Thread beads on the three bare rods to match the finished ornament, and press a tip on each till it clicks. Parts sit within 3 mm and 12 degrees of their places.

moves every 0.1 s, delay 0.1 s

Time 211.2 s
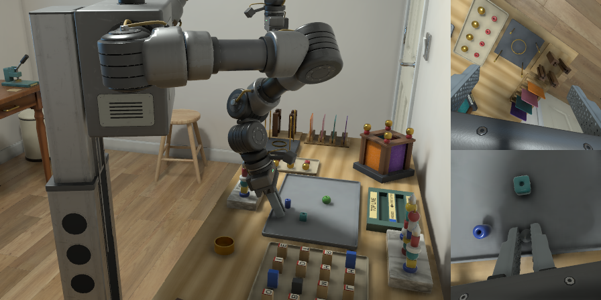C521 R537647510540591492479500402014e548543493 L543569634500600500495500600110e490485665

R504484496
R510471492
R521469483500501500500
R532473474500502500500e505467447
R538478469e501472441
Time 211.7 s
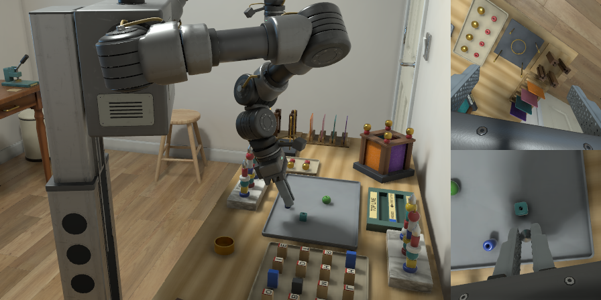C521 R544636505540591491478500402014e549533485 L542569634500600500495500600110e490485665

R541479468500501500500
R540479469500502500500
R540478469e491491438
R540479469500502500500e489497442
R540480468e487494454
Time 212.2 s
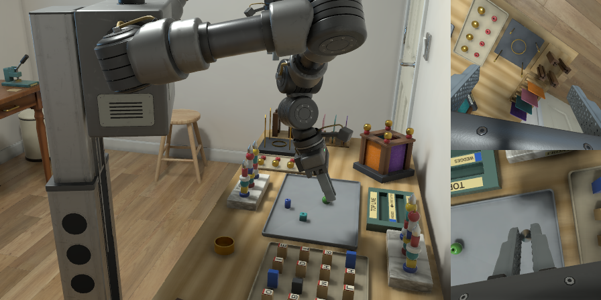C521 R565624488539591490476500403014e547522452 L543569634500600500495500600110e490485665

R541479468500501499500
R539479469500501499500
R540481469500502500500
R541484469500502500500
R541488468e493505482
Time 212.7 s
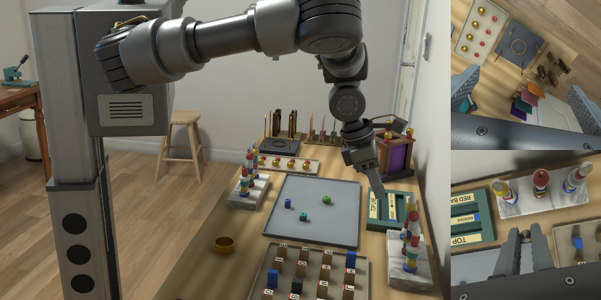C521 R587614471539592489472500404014e540518432 L542569634500600500495500600110e490485665

R540492468500501499500e496510486
R532496474
R523498482
R511499492
R503500498
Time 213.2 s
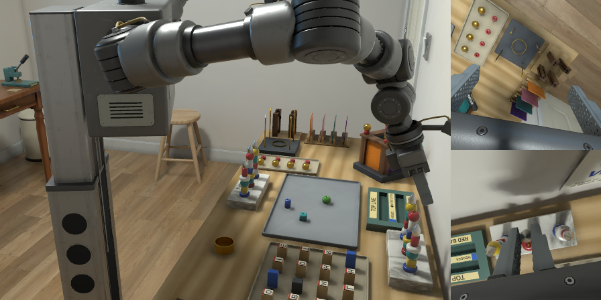C521 R604611457539591489471500404014e538521426 L543569634500600500495500600110e490485665

hold
R499500501500501500500
hold
R500500500
R499500500
R494500503
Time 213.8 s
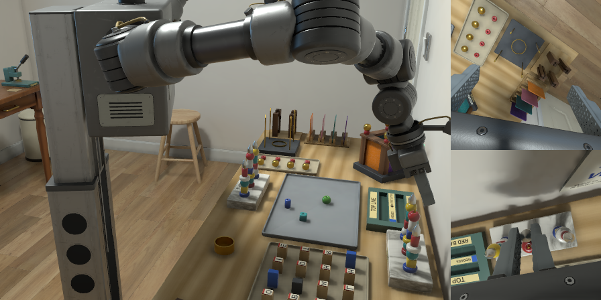C521 R604611457539591488471500404014e538521426 L543569634500600500495500600110e490485665

R489500506
R489504506
R492509504
R496510502
R499509500
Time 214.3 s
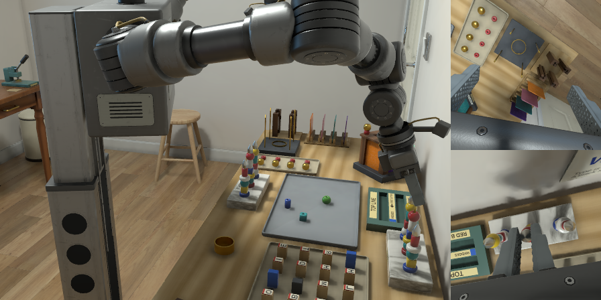C521 R599613460539591488471500404014e538522426 L542569634500600500495500600110e490485665

R500508499
R500507499
R500509499
R500511498
R500513498
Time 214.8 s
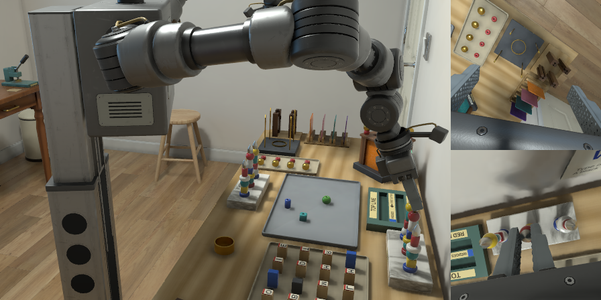C521 R599615460540591488471500404014e538524426 L542569634500600500495500600110e490485665

R500514498
R500514498
hold
hold
R500505499
R500501500
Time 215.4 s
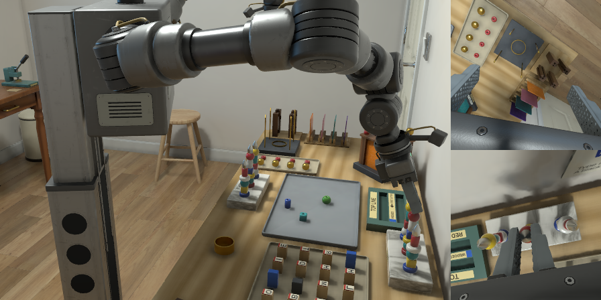C521 R599617460541591488471501404014e538525426 L542569634500600500495500600110e490485665

R500499501
R500498501
hold
hold
hold
R500499500
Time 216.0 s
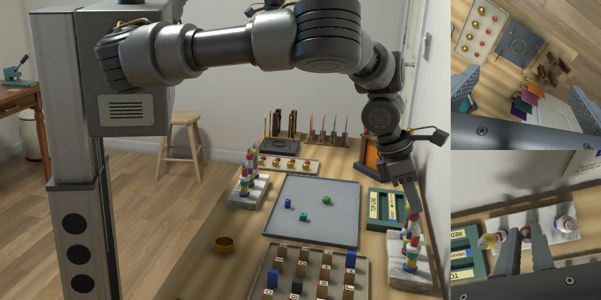C521 R599617460539591488471500404014e538525426 L543569634500600500495500600110e490485665

R500500500500500500510
R500500500500500500509
hold
hold
R499498500
R499488500
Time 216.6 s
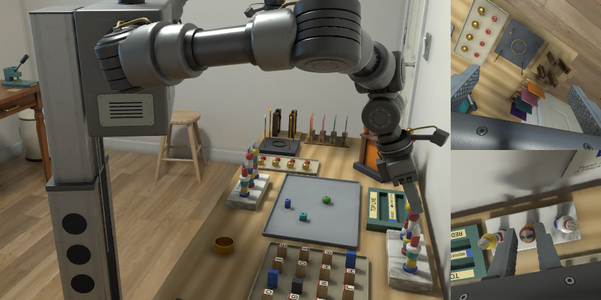C521 R599617460539591488471500404023e538525426 L543569634500600500495500600110e490485665

R499475500500500500540
R495462502500500500540e493475499
R489455506500500500540e490468499
R479456511500500500537
R469464516
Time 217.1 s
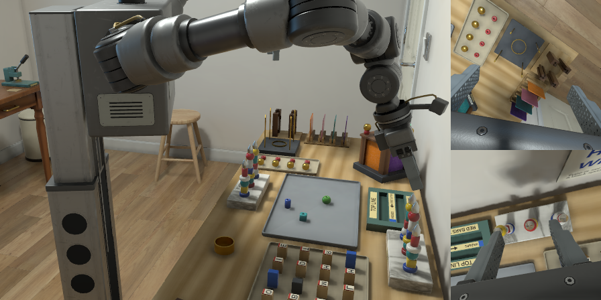C521 R596599461539591488471500404064e535515425 L543569634500600500495500600110e490485665

R463470518
R463474518e490471507
R470480515e490470511
R479486511e493478509
R489493506
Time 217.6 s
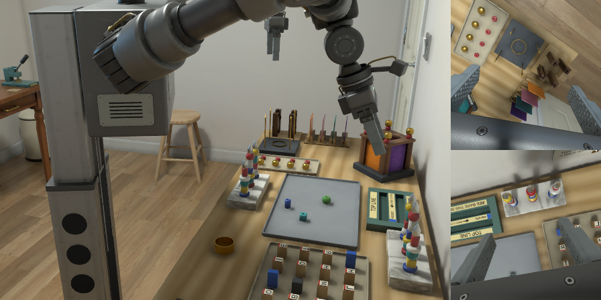C521 R579585470540591488471500404080e529500427 L542569634500600500495500600110e490485665

hold
hold
R500501499
hold
hold
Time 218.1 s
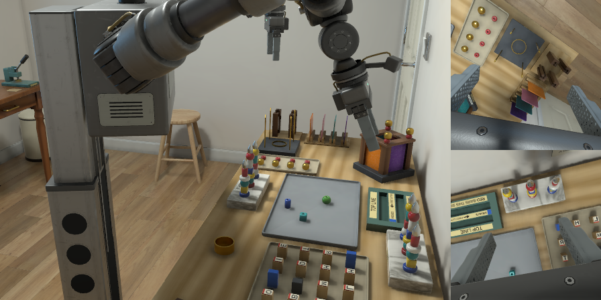C521 R577584471539591488471500404080e529497428 L543569634500600500495500600110e490485665

hold
hold
hold
hold
hold
hold
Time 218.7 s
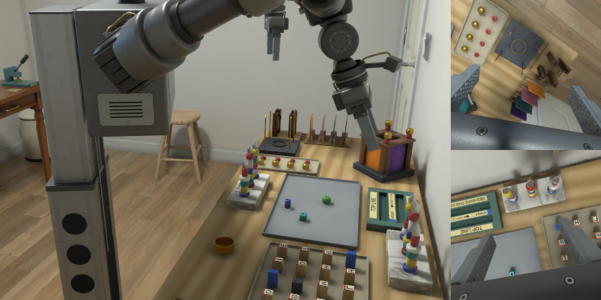C521 R577584471539591488471500404080e529497428 L543569634500600500495500600110e490485665

hold
hold
hold
hold
hold
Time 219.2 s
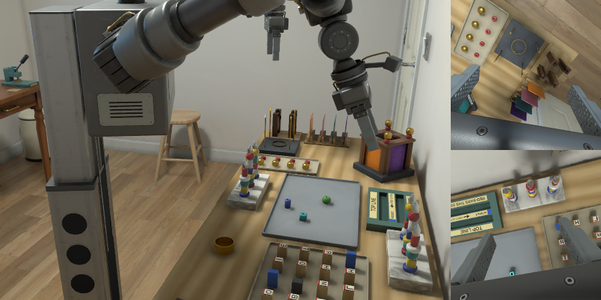C521 R577584471539591488471500404080e529497428 L543569634500600500495500600110e490485665

done
